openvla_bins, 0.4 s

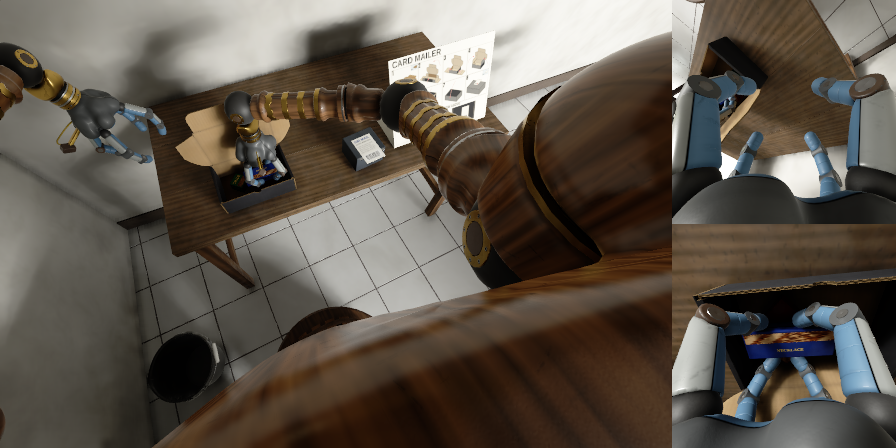R -248 -183 988, 0 41 91, -90 -41 18, 62, tips 0 -43 176, 39 -10 175, -9 38 175, -36 15 174. L -569 -242 833, 32 29 90, -86 49 15, 109, tips 0 64 179, 64 0 178, 0 -64 178, -64 0 178. Base. Camera 1681, 0 -41 -91

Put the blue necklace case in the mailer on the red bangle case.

128 128 128 128 128 128 119 128 119 131 140 134 130 134 141 131 114 118 131 128 128 128 128 128 128 142 128 128 128 128 128 128 128 128 128 128 128 128 128 128 128
